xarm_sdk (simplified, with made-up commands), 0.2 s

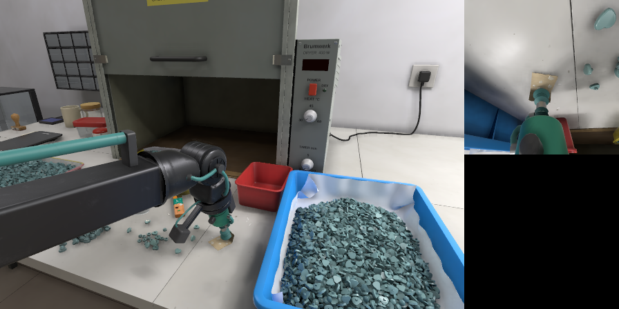R 935 -145 1, 25 -7 -97, -9 99 -10, 40. Camera 558 -407 373, 78 51 -37, 54 -84 -1
arm.set_servo_cartesian([934.7, -145.1, 0.6, -174.3, 13.8, -173.3])
arm.set_gripper_position(850)

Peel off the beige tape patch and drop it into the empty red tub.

arm.set_servo_cartesian([935.7, -145.6, 2.1, -174.4, 13.7, -173.2])
